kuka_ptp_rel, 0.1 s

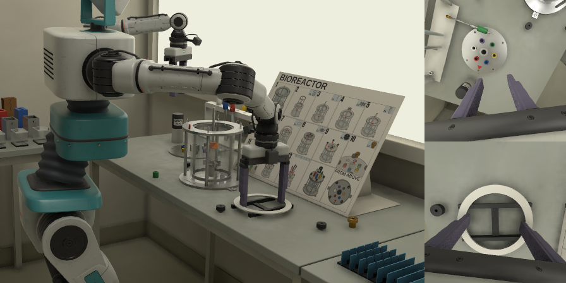R joints 93 42 -115 91 -88 67 -43, 491 -240 22, 0 0 -100, 100 4 0, 113. L joints 110 67 -99 92 98 -99 -24, 460 410 231, 0 0 -100, -76 -65 0, 55. Torso joints 350. Base. Camera -319 -1715 607, 39 89 -24, 92 -39 4

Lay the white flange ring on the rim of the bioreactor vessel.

R: PTP_REL {A1 0.64, A2 0.28, A3 0.26, A4 0.47, A5 0.30, A6 0.67, A7 0.04}
R: GRIP(128.0)
L: PTP_REL {A1 0.01, A2 0.04, A3 0.00, A4 0.05, A5 0.00, A6 0.00, A7 0.01}
